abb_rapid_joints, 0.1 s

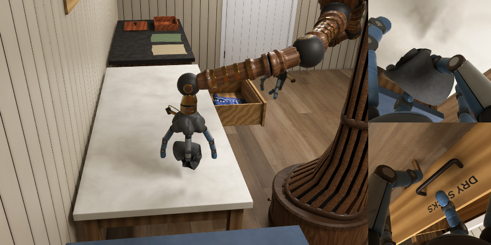R joints 95 59 -133 124 32 -52 15, 482 -258 731, 39 27 -88, 72 51 47, 40, tips 0 -30 179, 143 0 160, 0 30 179, -146 0 158. L joints 95 87 -106 69 93 -74 93, 428 899 912, 0 1 -100, 47 -88 0, 10, tips 0 9 179, 95 0 184, 0 -21 180, -98 0 184. Torso joints 367. Base. Camera -151 1955 1689, 43 -77 -47, -87 -49 0
T_ROB_R: MoveAbsJ [94.8,58.6,-132.7,124.3,32.5,-51.9,14.7], vmax, fine, tool0;
T_ROB_R: g_MoveTo 40.0;
T_ROB_R: Set_thumb [0.0,-29.9,179.1];
T_ROB_R: Set_index [143.5,0.0,159.9];
T_ROB_R: Set_middle [-0.2,29.7,179.1];
T_ROB_R: Set_ring [-145.9,0.0,157.7];
T_ROB_L: MoveAbsJ [94.5,87.0,-106.2,69.2,92.7,-73.5,93.0], vmax, fine, tool0;
T_ROB_L: g_MoveTo 10.4;
T_ROB_L: Set_thumb [0.0,9.3,179.4];
T_ROB_L: Set_index [95.2,0.0,183.8];
T_ROB_L: Set_middle [0.4,-20.8,180.3];
T_ROB_L: Set_ring [-98.2,0.0,184.3];
Set_torso [366.9];
Set_base [0.0,0.0,0.0];

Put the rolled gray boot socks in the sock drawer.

T_ROB_R: MoveAbsJ [94.8,58.6,-132.7,124.3,32.4,-52.0,14.7], vmax, fine, tool0;
T_ROB_R: g_MoveTo 40.2;
T_ROB_R: Set_thumb [0.0,-30.0,179.1];
T_ROB_R: Set_index [146.8,0.0,156.6];
T_ROB_R: Set_middle [-0.1,29.0,178.6];
T_ROB_R: Set_ring [-145.9,0.0,157.8];
T_ROB_L: MoveAbsJ [94.5,87.3,-105.7,69.2,93.1,-74.4,92.8], vmax, fine, tool0;
T_ROB_L: g_MoveTo 0.5;
T_ROB_L: Set_thumb [0.0,-0.2,174.2];
T_ROB_L: Set_index [89.2,0.0,184.7];
T_ROB_L: Set_middle [0.2,-4.6,172.2];
T_ROB_L: Set_ring [-95.7,0.0,185.1];
Set_base [0.0,-0.1,0.0];
